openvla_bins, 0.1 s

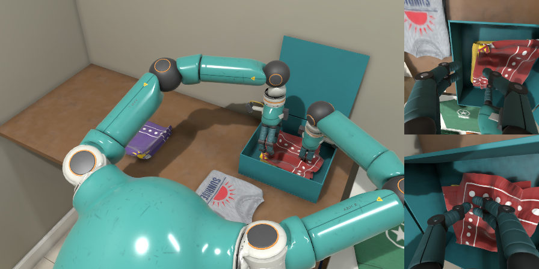R 345 55 1188, 11 47 87, -46 81 -38, 1, tips 0 -10 145, 12 9 146, -12 9 146. L 208 30 1105, 5 81 58, 48 -53 70, 40, tips 0 29 146, 12 -28 146, -12 -28 147. Base. Camera 897, 0 -74 -68

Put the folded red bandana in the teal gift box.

129 129 131 128 128 128 9 128 128 128 128 128 128 128 128 128 128 128 128 128 128 128 81 128 128 128 128 128 128 128 128 128 128 128 128
